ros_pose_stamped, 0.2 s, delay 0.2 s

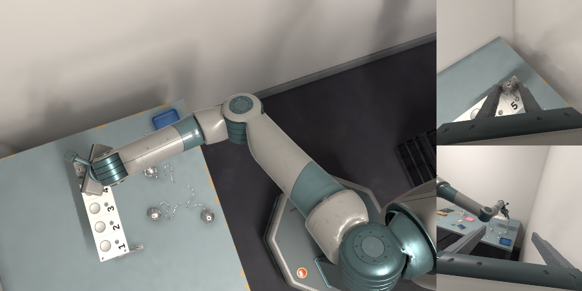R 686 -31 524, -14 95 -27, 99 14 -1, 128. L 557 751 201, 32 45 -84, 82 -58 0, 49. Camera 232 466 1349, 20 -9 -98, -42 -91 0
right_pose: {position: {x: 0.6859, y: -0.0305, z: 0.5242}, orientation: {x: -0.523, y: -0.599, z: -0.394, w: 0.460}}
right_gripper: {position: 0.1280}
left_pose: {position: {x: 0.5573, y: 0.7507, z: 0.2009}, orientation: {x: -0.852, y: -0.440, z: -0.253, w: 0.131}}
left_gripper: {position: 0.0491}

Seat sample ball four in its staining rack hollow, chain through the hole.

right_pose: {position: {x: 0.6860, y: -0.0305, z: 0.5242}, orientation: {x: -0.523, y: -0.599, z: -0.395, w: 0.460}}
left_pose: {position: {x: 0.5555, y: 0.7489, z: 0.2068}, orientation: {x: -0.852, y: -0.440, z: -0.254, w: 0.131}}
left_gripper: {position: 0.0450}
